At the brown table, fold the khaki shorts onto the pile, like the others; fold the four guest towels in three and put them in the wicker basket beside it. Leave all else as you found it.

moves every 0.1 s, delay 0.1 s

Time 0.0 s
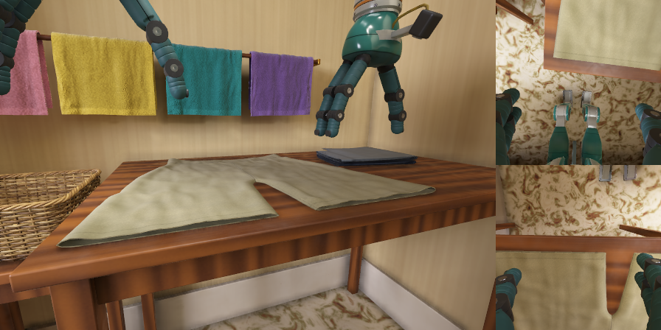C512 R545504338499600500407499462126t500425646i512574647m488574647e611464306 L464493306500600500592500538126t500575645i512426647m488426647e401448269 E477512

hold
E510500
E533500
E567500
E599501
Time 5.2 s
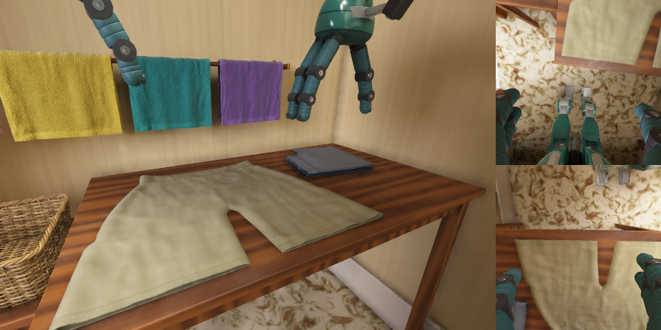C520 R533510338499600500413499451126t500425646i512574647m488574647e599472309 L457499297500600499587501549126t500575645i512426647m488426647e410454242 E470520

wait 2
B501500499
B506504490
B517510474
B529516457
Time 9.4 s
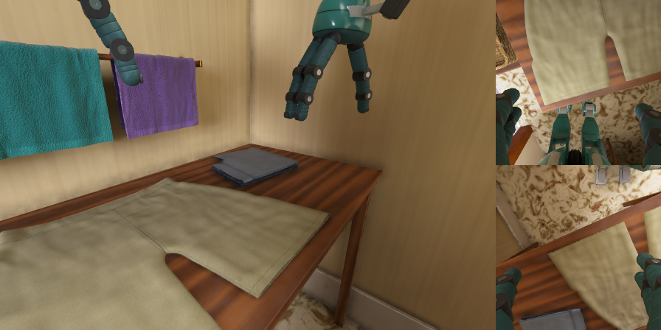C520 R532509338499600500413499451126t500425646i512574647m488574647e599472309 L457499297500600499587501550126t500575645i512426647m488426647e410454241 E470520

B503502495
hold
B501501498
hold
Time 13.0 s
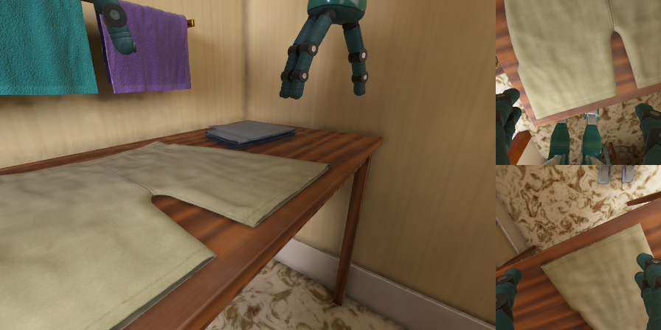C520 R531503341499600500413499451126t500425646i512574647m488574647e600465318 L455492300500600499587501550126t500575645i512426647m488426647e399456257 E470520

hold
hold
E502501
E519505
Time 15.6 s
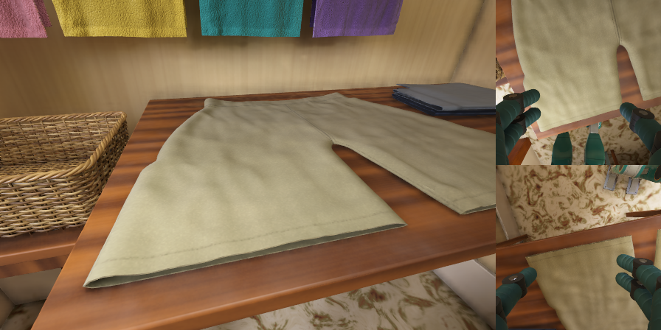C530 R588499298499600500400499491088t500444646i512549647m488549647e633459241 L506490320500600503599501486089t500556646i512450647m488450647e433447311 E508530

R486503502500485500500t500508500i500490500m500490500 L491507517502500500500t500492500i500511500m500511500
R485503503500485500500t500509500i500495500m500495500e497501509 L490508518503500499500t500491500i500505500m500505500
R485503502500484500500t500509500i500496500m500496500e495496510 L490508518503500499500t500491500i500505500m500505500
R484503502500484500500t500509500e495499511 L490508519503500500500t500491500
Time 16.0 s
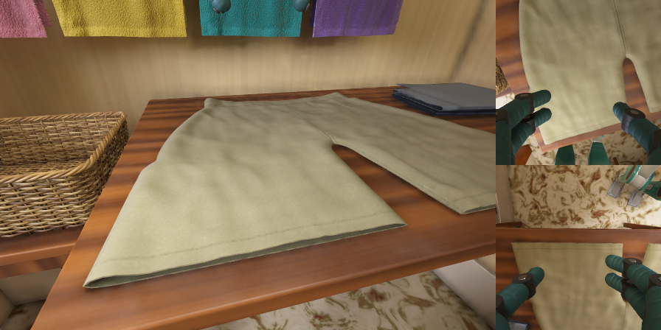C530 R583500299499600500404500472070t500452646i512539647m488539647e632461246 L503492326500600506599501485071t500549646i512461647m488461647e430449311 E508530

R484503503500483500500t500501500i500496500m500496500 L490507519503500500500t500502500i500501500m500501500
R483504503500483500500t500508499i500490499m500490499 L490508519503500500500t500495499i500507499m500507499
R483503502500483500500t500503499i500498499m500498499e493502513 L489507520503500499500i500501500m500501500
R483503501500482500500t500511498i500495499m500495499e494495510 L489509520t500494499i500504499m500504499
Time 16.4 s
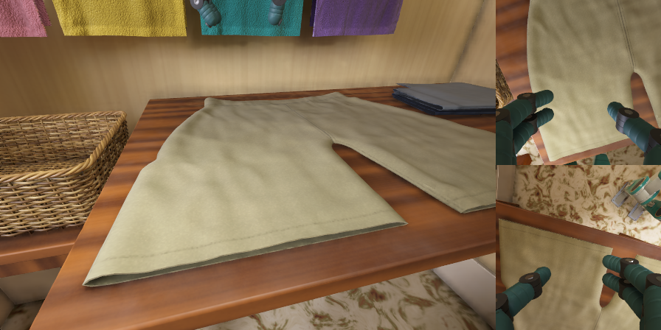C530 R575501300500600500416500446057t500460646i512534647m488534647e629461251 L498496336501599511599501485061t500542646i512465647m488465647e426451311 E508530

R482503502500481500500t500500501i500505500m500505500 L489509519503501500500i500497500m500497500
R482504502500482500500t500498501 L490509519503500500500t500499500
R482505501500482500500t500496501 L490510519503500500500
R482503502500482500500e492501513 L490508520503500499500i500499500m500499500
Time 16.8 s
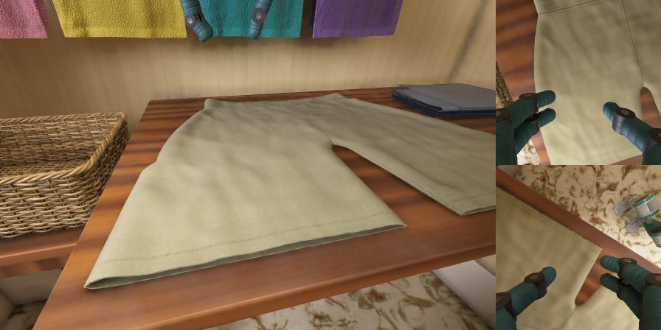C530 R567503301500600500433500425052t500465646i512534646m488534646e626462257 L493500344501599514599501485055t500537645i512466646m488466646e423453311 E508530

R481503501500482500500e492495512 L490508519503500499500
R481503501500482500500e491497512 L490508518
R481503501500482500500e490501513 L491507517503500500500
R481505500500482501500 L491509516503500500500
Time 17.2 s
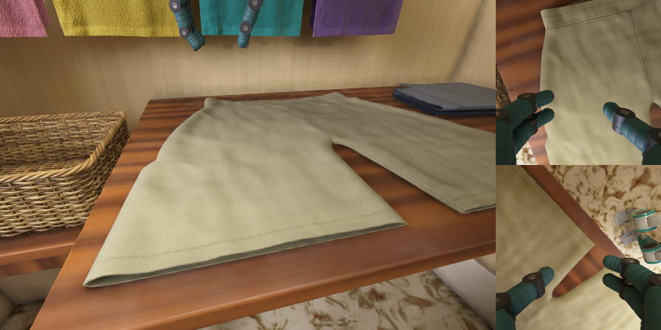C530 R560504302500600501456501410055t500463646i512536646m488536646e622461263 L489504353502598518599500485056t500537645i512465646m488465646e421455310 E508530

R481505500500482501500 L492509516502500500500
R482503500500483500500 L492507515502500500500e498508500
R482504499500484500500 L493508513e498509500
R482504499500484500500 L494508512502500499500
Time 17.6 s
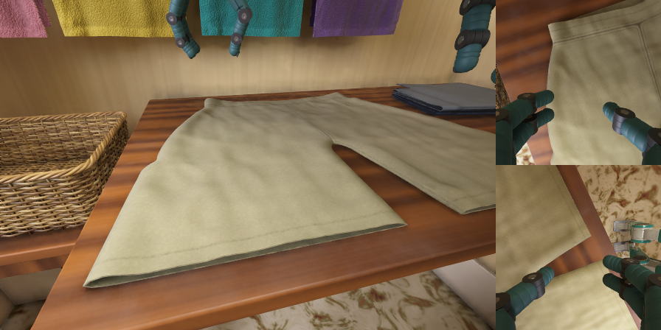C530 R551506302500600500481500402055t500463646i512536646m488536646e617463268 L485507360502598521599501485056t500537645i512465646m488465646e420458310 E508530

R482504498500484500500e488497511 L495507511
R482504498500484500500e489492510 L495506510501500500500
R481504497500484500500e489495510 L496506508501500500500
R480505497500484500500 L497507506
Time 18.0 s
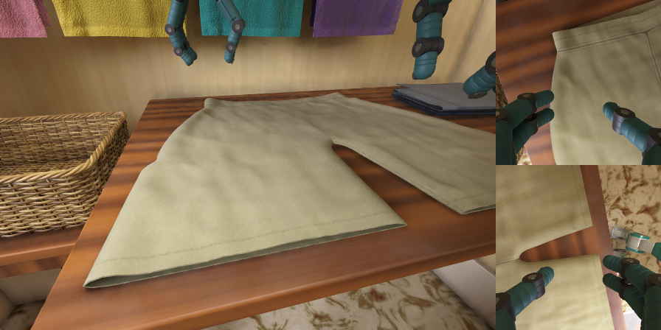C530 R543507301500600501506501400055t500463646i512536646m488536646e612462273 L483510365503597523599500485056t500537645i512465646m488465646e419460310 E508530

R479505497500484500500 L497505506501500500500
R478506496500483500500 L498507505
R477506496500482500500 L498506505
R476507496500482500500 L498506504
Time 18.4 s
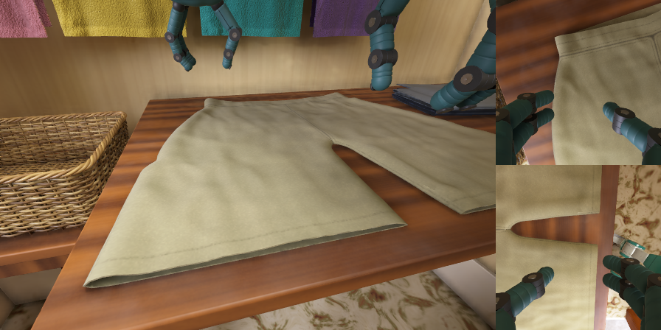C530 R534510300500600501530500405055t500463646i512536646m488536646e606464279 L482513367503597524599501485056t500537645i512465646m488465646e419461310 E508530

R475507495500482500500 L498506504
R474507495500482500500 L498506504501501500500
R474507495500482500500 L499506503
R474507495500482500500 L499506503
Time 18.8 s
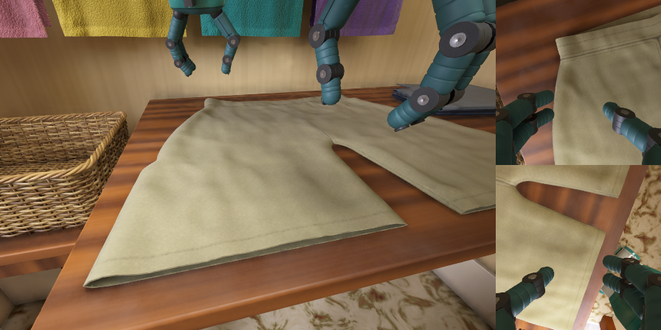C530 R524513298500600501555500417055t500463646i512536646m488536646e596466285 L481516369503597524599501484056t500537645i512465646m488465646e419462310 E508530

R474507494500482500500 L498506504
R473507494500482500500 L498506504
R473507494500482500500 L498506503
R474507495500483500500 L499506503
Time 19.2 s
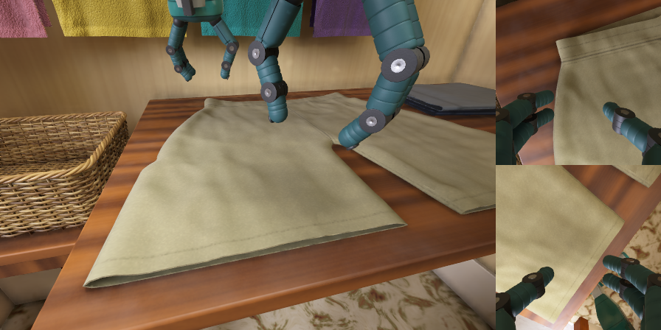C530 R512516295501600501576500435055t500463646i512536646m488536646e586469290 L480518371503597525599501484056t500537645i512465646m488465646e420464310 E508530

R474508495500483500500 L499505503
R475508494499483501500 L499505503
R475507494500483501500 L499505503
R475506495500484500500 L499505503501500500500
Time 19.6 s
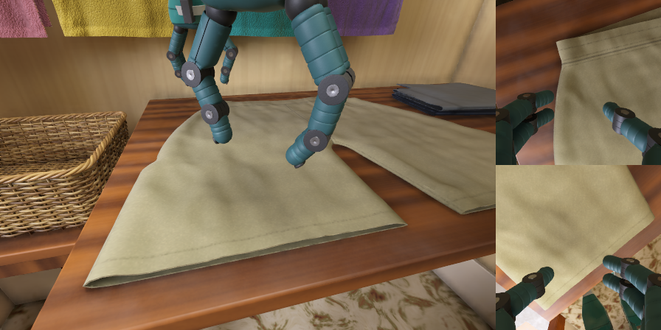C530 R501519293500600500590500456055t500463646i512536646m488536646e575471293 L480521372503597525599501484056t500537645i512465646m488465646e420465310 E508530

R476506495500485500500 L499505502
R477507495500485500500 L498505502
R478507495500486500500 L499504502
R480506495500487500500 L499504502
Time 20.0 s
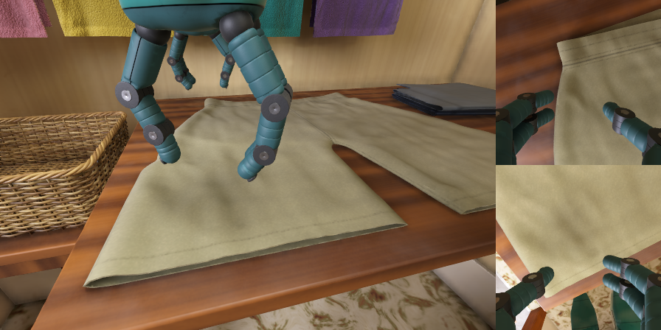C530 R490522291500600500598500479055t500463646i512536646m488536646e565472294 L479523373503597525599501484056t500537645i512465646m488465646e420466310 E508530

R481505495500487500500 L499504502
R482505496500488500500 L499504502
R483505496500490500500 L499504502
R486504497500491501500 L500503502
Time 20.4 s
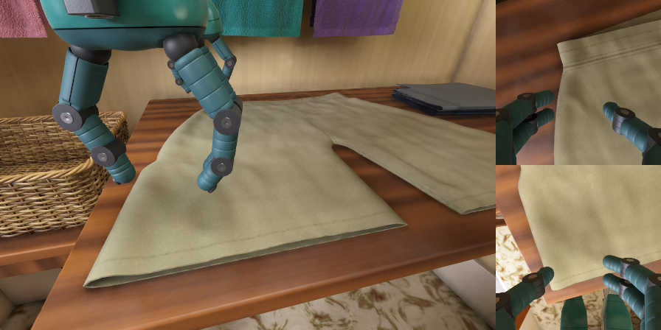C530 R482524289501600500600499498055t500463646i512536646m488536646e556472295 L479524374503597525599501484056t500537645i512465646m488465646e420467310 E508530

R487503497500491501500 L500502501
R489503498500493500500 L500502501
R491502498500494500500 L499502501
R495501499
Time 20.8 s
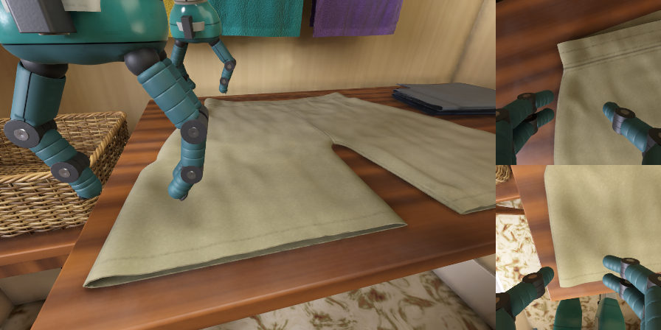C530 R476526288500600500599500511055t500463646i512536646m488536646e550473294 L479526375503597526599501484056t500537645i512465646m488465646e421467311 E508530

hold
hold
R500503500 L500503501500500499500
R500507500 L500507502
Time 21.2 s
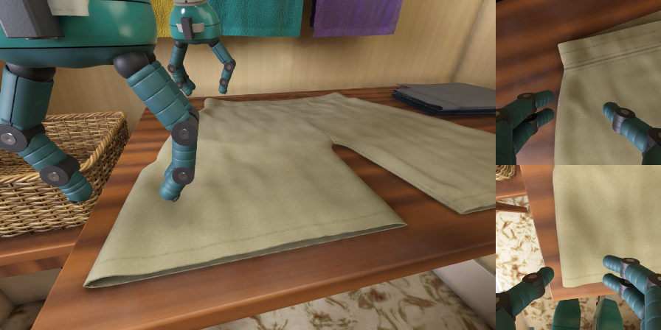C530 R475526287500600500599500514055t500463646i512536646m488536646e549473294 L479526375503597526599501484056t500537645i512465646m488465646e421468311 E508530

R500510500 L500510502
R500511500 L500511503
R500512500 L499512503
R499512500 L499513503
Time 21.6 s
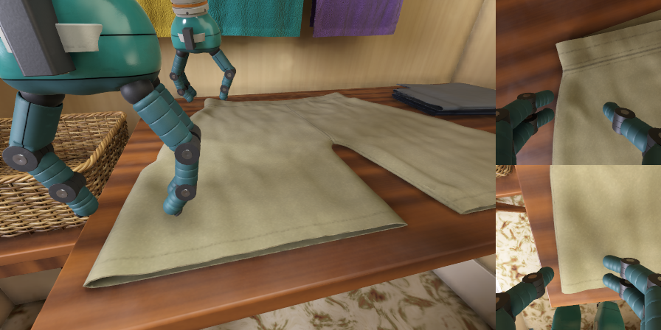C530 R475531287500600500599500514055t500463646i512536646m488536646e549475294 L479530376504597525599500484056t500537645i512465646m488465646e421470311 E508530

R499512500 L499512503
R500511500 L499511503
R500509500 L500510503
R500507500 L500508502501500499500
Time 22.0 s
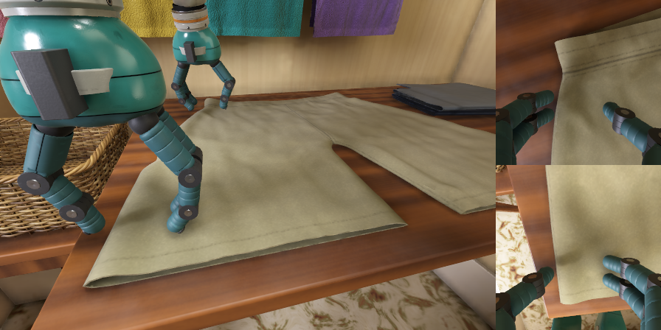C530 R474536287500600500599500513055t500463646i512536646m488536646e549478294 L478535377504597525599500484056t500537645i512465646m488465646e422472311 E508530

hold
L499500501500500500500
hold
hold
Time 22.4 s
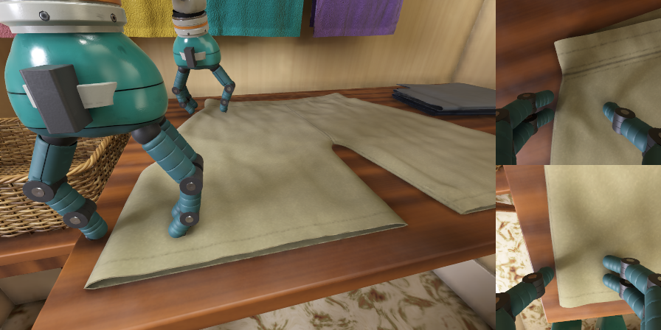C530 R474537287500600500599500513055t500463646i512536646m488536646e549479293 L478537378505596526599499484056t500537645i512465646m488465646e422473310 E508530

hold
R500501500 L500502500
R500503500 L500503500
R500504500 L500504501
R500503500 L500503501
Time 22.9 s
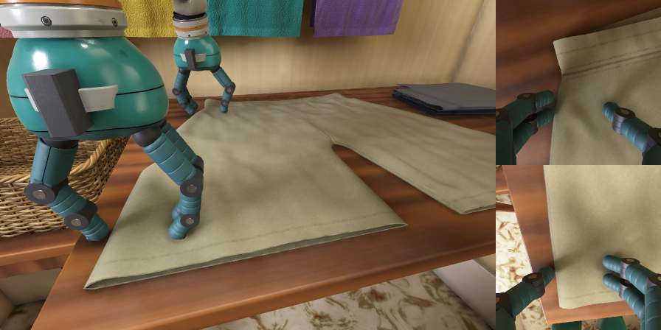C530 R474538287500600500599500513055t500463646i512536646m488536646e549479293 L478538378505597526599499484056t500537645i512465646m488465646e423474311 E508530

R500504500 L500503501
R500503500i500500501m500500501 L500504501
hold
hold
Lm500499501
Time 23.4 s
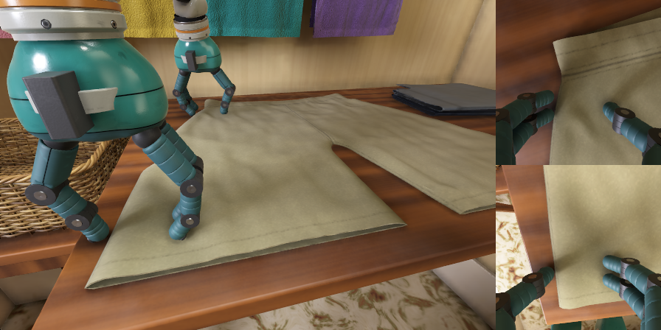C530 R474538287501600500599499514055t500463646i512535646m488535646e549479293 L478538378504597526599500484055t500537645i512465646m488465646e423474311 E508530

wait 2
Rt500505500i500495500m500495500 Lt500495500i500505500m500504501
hold
R500502500t500505500 Li500505500
Rt500505500i500495500m500495500 Lt500495500i500505500m500505500
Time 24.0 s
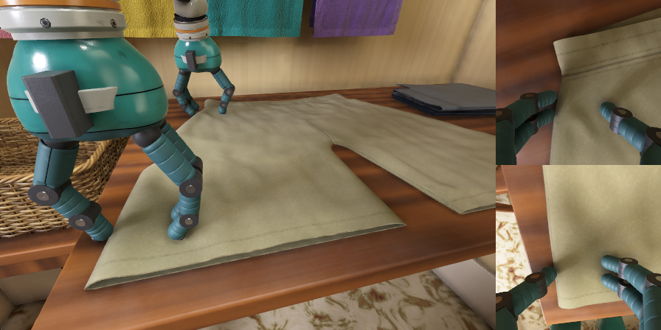C530 R474538287501600500599499514050t500467646i512534647m488534646e549479293 L478538378504597526599500484049t500533645i512468646m488465646e423474311 E508530

Rt500506500i500495500 Li500505500
R499503500t500506500i500495500m500495500 Lt500496500i500505500m500500501
Rt500506500i500495500 L501503500t500496500i500505500
Rt500506500i500495500m500495500 Lt500496500i500505500
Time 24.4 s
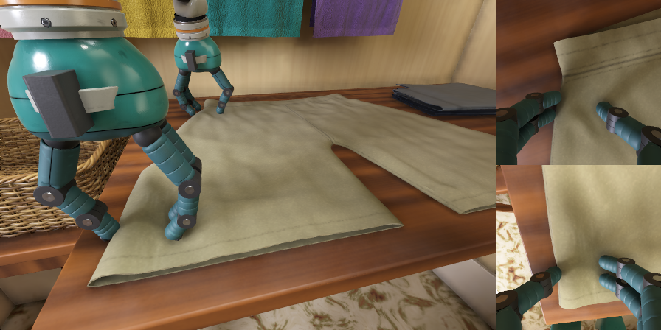C530 R474538287501600500599499513041t500473646i512531647m488531646e549479293 L478538378504597526599500484042t500529645i512473646m488466646e423474311 E508530

Rt500506500i500495500 Lt500496500i500505500
R499502500t500506500i500499500m500500501 Lt500496500i500505500
Rt500506500i500501500m500501500 Lt500496500i500505500
R499503500t500506500 Lt500496500i500505500
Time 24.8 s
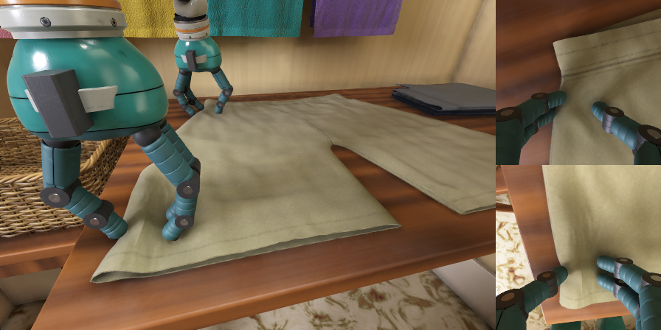C530 R474537287501600500599499513033t500479646i512529647m488529647e549479293 L478538378504596526599500484036t500524645i512478646m488465646e423474311 E508530

Rt500506500 Lt500496500i500505500
Rt500506499 Lt500496500i500505500
Rt500506499 Lt500496500i500505500
Rt500505500 Lt500496500i500505500
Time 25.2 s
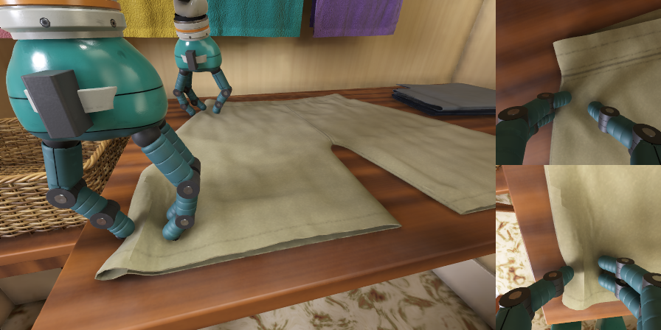C530 R474538287501600500599499514026t500487645i512530646m488530646e549479293 L478538378504596526599500484027t500519645i512485647m488465647e423474311 E508530

Rt500504500 Lt500496500i500505500
Rt500504500 Lt500496500i500505500
Rt500505500 Lt500496500i500505500
R500503500t500505500 Lt500496500i500505500
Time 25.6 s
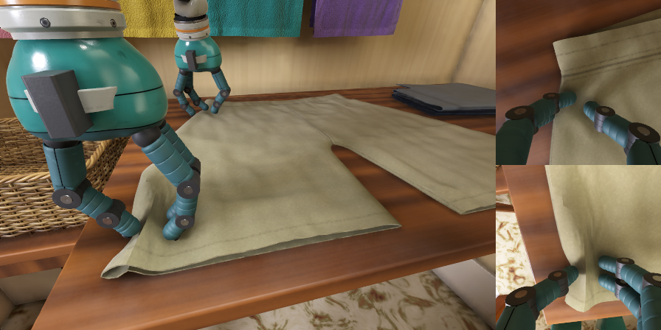C530 R474538287501600500599499514021t500492645i512530646m488530646e549479293 L478538378504596526599500484020t500514645i512490647m488465647e423474311 E508530

Rt500505500 Lt500496500i500505500
Rt500501499 Lt500496500i500505500
Rt500509495i500492499m500492499 Lt500496500i500505500
Rt500517490i500484497m500484497 Lt500496500i500505500
